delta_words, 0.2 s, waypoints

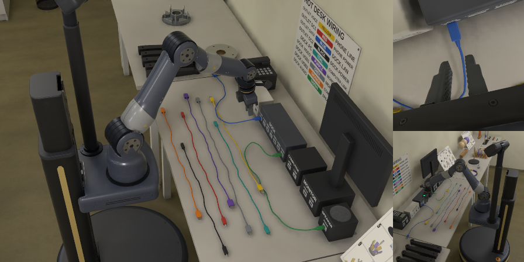R 246 1199 1543, 17 98 13, 26 8 -96, 21. Base. Camera 1280, 1 65 76, 100 -2 0

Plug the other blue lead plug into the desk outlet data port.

R right 1 near 1 B498516501
